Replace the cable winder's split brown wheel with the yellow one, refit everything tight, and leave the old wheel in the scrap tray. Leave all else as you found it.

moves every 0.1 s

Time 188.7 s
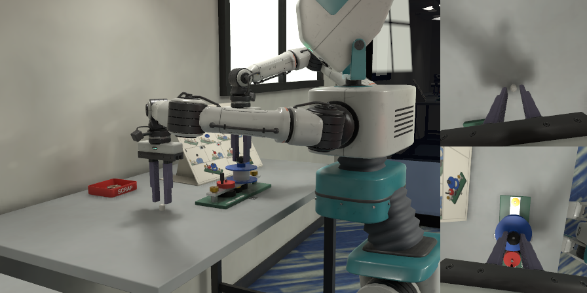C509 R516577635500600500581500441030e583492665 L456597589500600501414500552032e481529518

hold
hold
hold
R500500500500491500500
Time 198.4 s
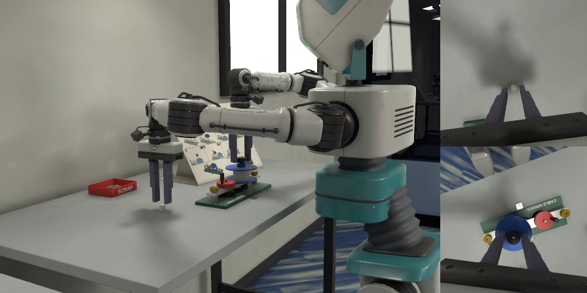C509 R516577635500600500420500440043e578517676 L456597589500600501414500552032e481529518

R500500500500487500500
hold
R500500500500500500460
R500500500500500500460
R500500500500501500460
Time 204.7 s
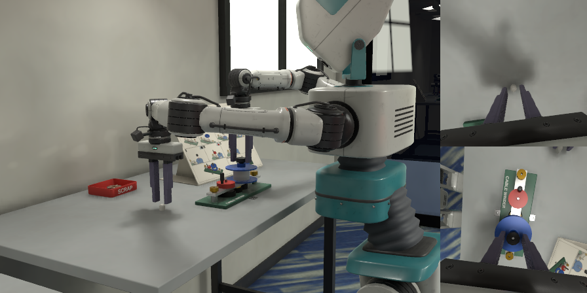C509 R516577635500600500415500552043e579513676 L456597589500600501414500552032e481529518

R500500500500448500500
R500500500500449500500
R500500500500449500500
R500500500500449500500
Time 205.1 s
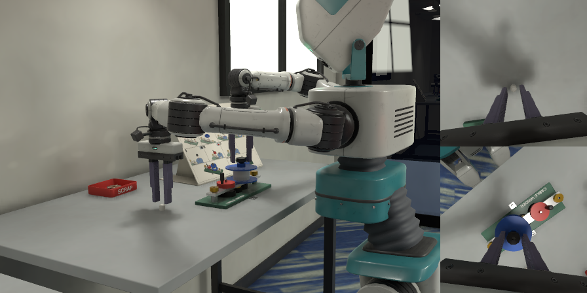C509 R516577635500600499406500467043e578516676 L456597589500600501414500552032e481529518

R500500500501450500500
R500500500501466500500
R500500499500487500500
hold
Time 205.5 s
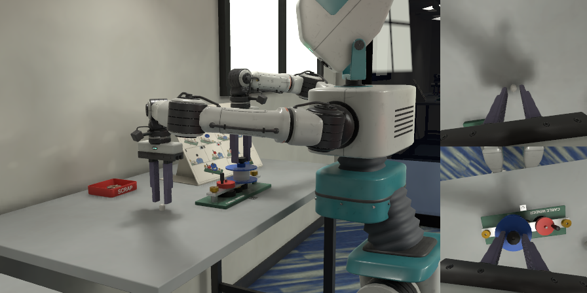C509 R516577635500600500426500432043e578518676 L456597589500600501414500552032e481529518

R500500500500500500460
R500500500500500500460
R500500500500500500460
hold
R500500500500500500469
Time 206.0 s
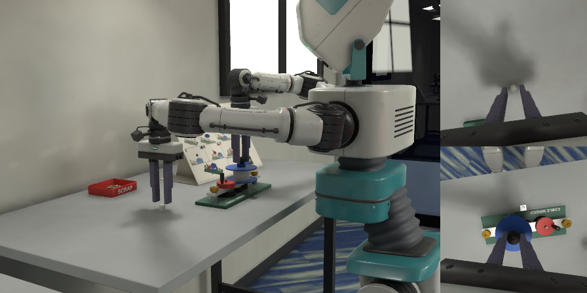C509 R516577635500600500427500432031e578518676 L456597589500600501414500552032e481529518

hold
R500500500500502500500
R500500500500519500500
R500500500500541500500
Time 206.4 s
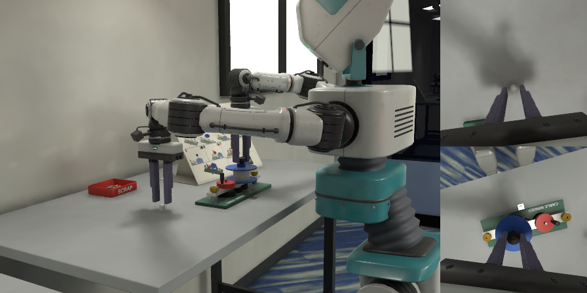C509 R516577635500600500414500449030e578518676 L456597589500600501414500552032e481529518

R500501500500552500500e501491498
R500501500500554500500
R499501500500554500500
R499500500500554500500
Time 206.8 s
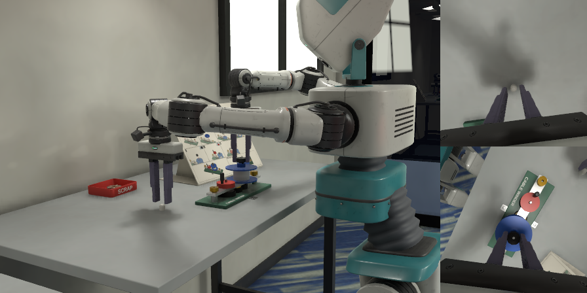C509 R516577635500600500404500528030e579514676 L456597589500600501414500552032e481529518

R499500500500555500500
R499500500500555500500e502490497
R499500500500554500500
R499501500500554500500
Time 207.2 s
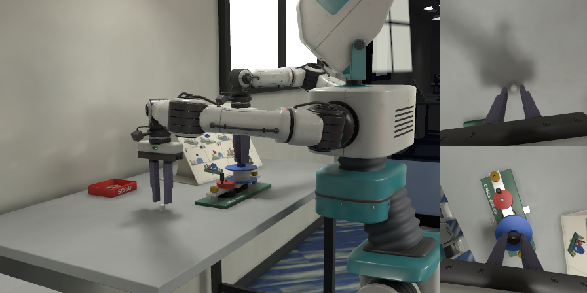C509 R516577635500600500456500590030e580511675 L456597589500600501414500552032e481529518

R499501500500555500500
R498501500500555500500
R498501500500554500500e502488495
R498501501500554501500
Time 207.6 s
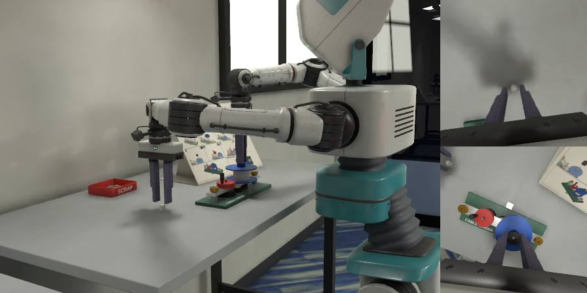C509 R516577635500600500537500593030e580506673 L456597589500600501414500552032e481529518

R498501501500555501500
R498501501500555500500
R499501501500555500500
R499501501500555501500
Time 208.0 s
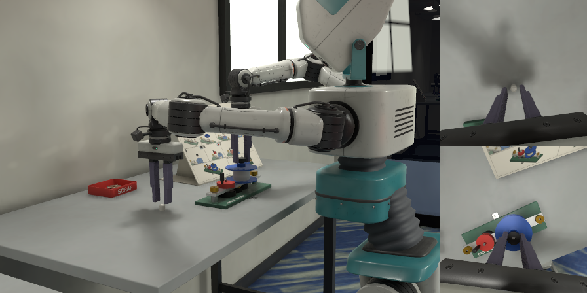C509 R516577635500600500590500544030e581502671 L456597589500600501414500552032e481529518

R499501501501554500500e503485491
R499501501501553500500
R499500501500537500500
R499500501500517500500
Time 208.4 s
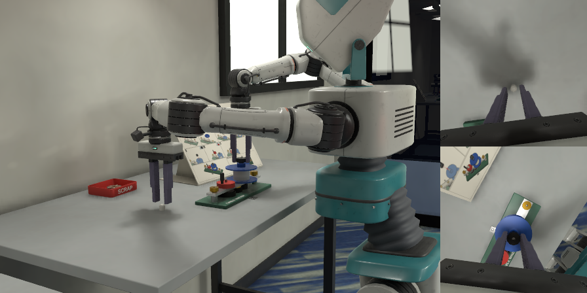C509 R516577635500600500597500478033e582497668 L456597589500600501414500552032e481529518

hold
hold
R499500500500503500513 L500505500
L499510500
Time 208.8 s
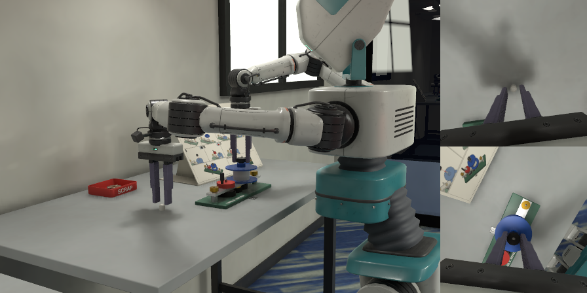C509 R516577635500600500597500474033e582497668 L456598589500600501414499552032e481529518

L499512500
L500510500
L501506500
hold
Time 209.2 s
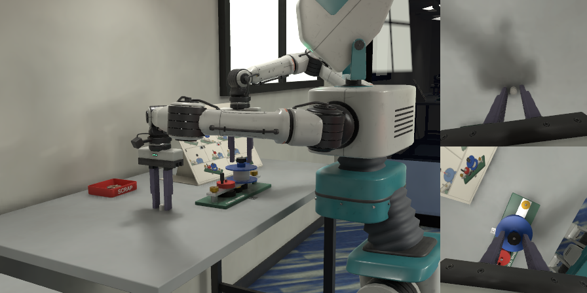C509 R516577635500600500596500472046e582497668 L456602589500600501414500552032e481531518

hold
L500500500500500500468
hold
hold
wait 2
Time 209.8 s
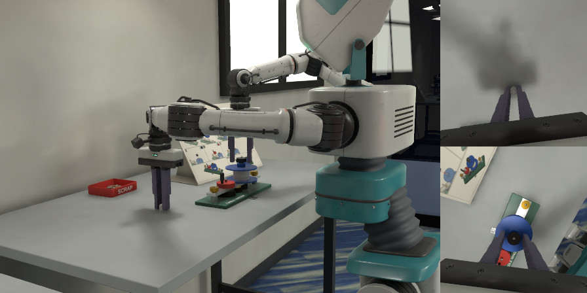C509 R516577635500600500596500472046e582497668 L456602589500600501414500552016e481531518

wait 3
R500499500
R500492500
R501484501500499500500
R504479507500494500500
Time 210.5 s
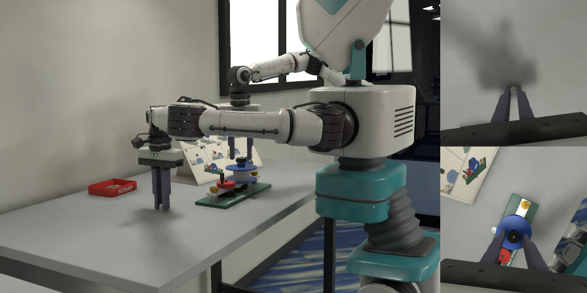C509 R516575635500600500596500473046e583495667 L456602589500600500414500552016e481531518

R508479514500489500500
R513485523500485500500
R517492529500483500500
R519498532500483500500
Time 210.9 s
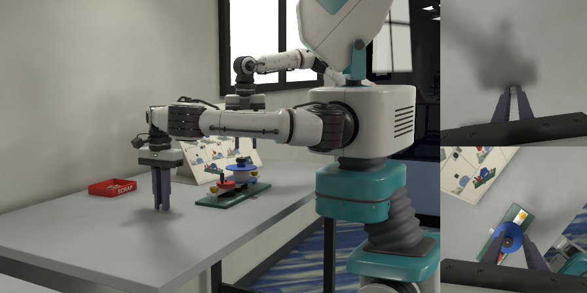C509 R520567642500600500600500491046e590495674 L456602589500600501414500552016e481531518

R520501532500483500500
R520503532500483500500
R519505532500483500500
R519506532501482499500
